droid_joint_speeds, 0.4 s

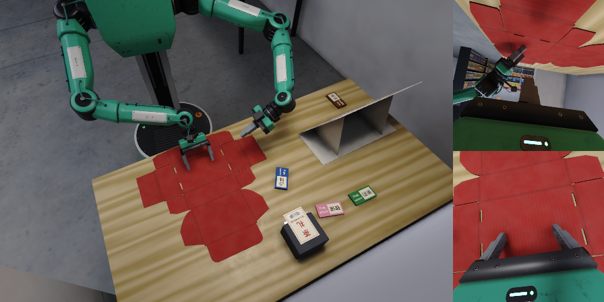R joints 69 3 -97 77 35 -68 80, 663 117 799, 58 8 -81, 14 -99 0, 100. L joints 67 59 -81 76 146 -59 90, 662 312 923, 15 -87 -47, 99 17 0, 0. Torso joints 640. Base. Camera 1277 97 1777, -54 12 -83, 27 96 -3

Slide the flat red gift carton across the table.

[-0.03, 0.19, -0.02, 0.36, -0.10, -0.10, 0.10, 0.09, 0.00, 0.00, 0.00, 0.00, 0.00, 0.00, 0.00, 1.00, 0.000, 0.000, 0.000, 0.000]
